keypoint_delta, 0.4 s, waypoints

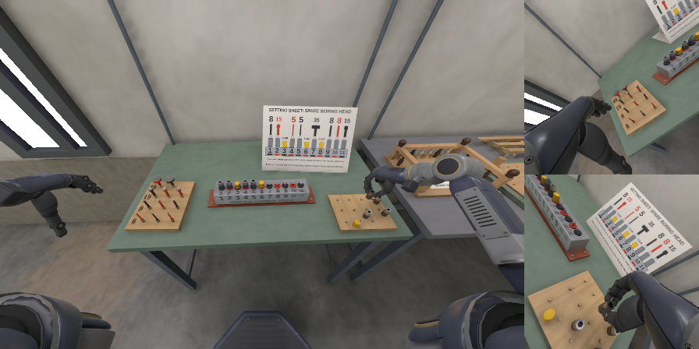R 399 496 394, 0 100 0, -46 0 89, 10, tips 16 34 124, 23 60 125, 5 59 124, -10 41 58, -21 40 52. L -439 360 234, 0 100 0, 0 0 -100, 96, tips 15 12 123, 21 -106 124, 4 -106 125, -13 -107 122, -28 -104 102. Base. Head 0 46. Camera 614, 0 72 70, 100 0 0

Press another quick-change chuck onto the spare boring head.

R425462514492500507505500491t500513496i499493498m500494498r499501499l500501499 L500500500 B500500500
